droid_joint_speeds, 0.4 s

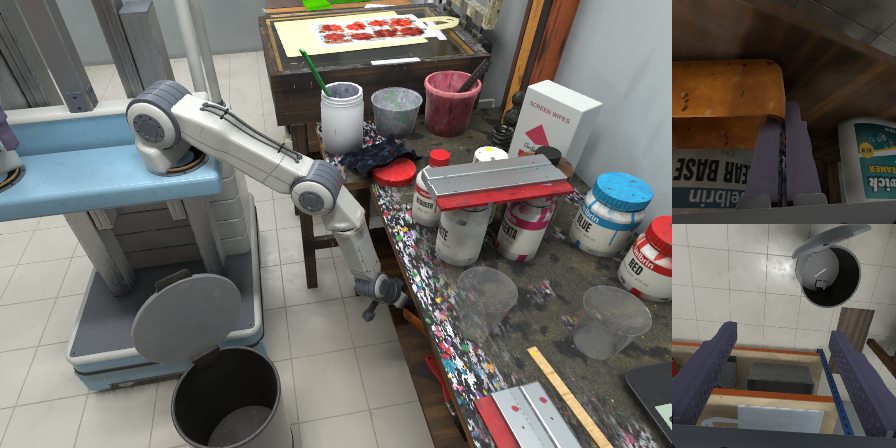R joints -36 0 90 0 89 36, 545 11 1008, 0 0 -100, 0 100 0, 80. L joints 66 107 56 71 -30 -20, 388 709 302, -26 56 -78, -86 -50 -7, 2. Torso joints 491. Camera 1087 389 1285, -73 12 -67, 18 98 -2

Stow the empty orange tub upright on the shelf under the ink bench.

[0.00, 0.00, 0.00, 0.00, 0.00, 0.00, 0.00, 0.00, 0.03, -0.05, 0.06, 0.01, -0.07, 1.00, 0.000]
